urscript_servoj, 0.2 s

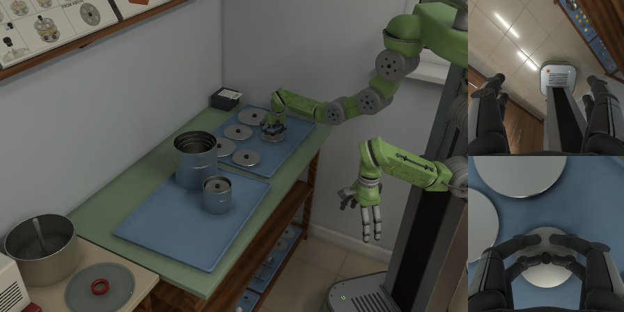R joints 61 19 21 46 143 79 -75, 315 -731 29, -3 -40 -91, -100 8 0, 10, tips 19 -14 131, 18 12 131, -18 15 131, -18 -15 131. L joints -8 -57 94 80 109 160 -153, 355 158 228, 0 0 -100, 0 -100 0, 126, tips 18 74 147, 18 -74 147, -18 -74 147, -18 74 147. Torso joints 791. Base. Camera 1014 1064 1177, -23 -80 -56, -96 27 1
servoj([1.0592, 0.3320, 0.3744, 0.8061, 2.5040, 1.3809, -1.3089]) # right
rq_move(234) # right
set_thumb([0.019, -0.014, 0.131]) # right
set_index([0.018, 0.012, 0.131]) # right
set_middle([-0.018, 0.015, 0.131]) # right
set_ring([-0.018, -0.015, 0.131]) # right
servoj([-0.1386, -0.9950, 1.6391, 1.4009, 1.9040, 2.8001, -2.6704]) # left
rq_move(0) # left
set_thumb([0.018, 0.074, 0.147]) # left
set_index([0.018, -0.074, 0.147]) # left
set_middle([-0.018, -0.074, 0.147]) # left
set_ring([-0.018, 0.074, 0.147]) # left
set_torso([0.791])
set_base([0.000, 0.000, 0.0000])

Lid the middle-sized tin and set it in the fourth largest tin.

rq_move(243) # right
set_thumb([0.019, -0.013, 0.129]) # right
set_index([0.018, 0.008, 0.128]) # right
set_middle([-0.018, 0.009, 0.128]) # right
set_ring([-0.018, -0.008, 0.128]) # right
